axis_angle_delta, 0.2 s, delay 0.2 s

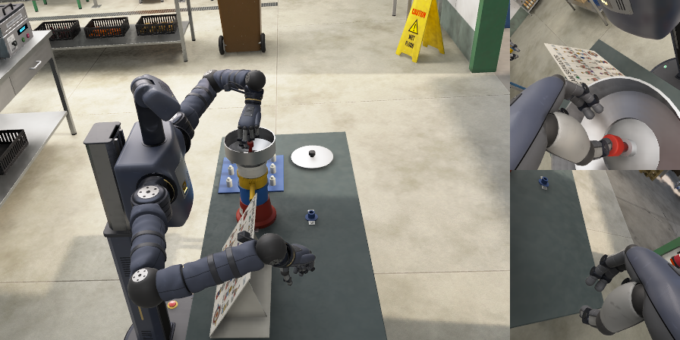R 476 -410 303, 1 4 -100, 58 82 4, 27, tips 15 26 124, 24 67 125, 6 68 125, -10 40 66, -21 39 59. L 323 212 356, 0 2 -100, 26 97 2, 34, tips 16 -22 125, 24 -72 125, 7 -71 125, -10 -40 66, -21 -40 59. Base. Camera 486 -1438 1336, -7 83 -55, 100 4 -7

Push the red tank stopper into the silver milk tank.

right position: 0.0 0.0 0.1; gripper: 2.6; thumb: 0.0 -0.1 0.0; index: 0.0 0.0 0.0; ring: 0.0 0.0 -0.1; little: 0.0 0.0 -0.1
left position: 0.0 0.0 -0.2; rotation: -1.00 0.07 0.00 1.1; gripper: 3.8; thumb: -0.1 0.2 -0.1; index: 0.0 -0.3 0.0; middle: 0.0 -0.3 0.0; ring: 0.0 0.0 -0.1; little: -0.1 0.0 0.0
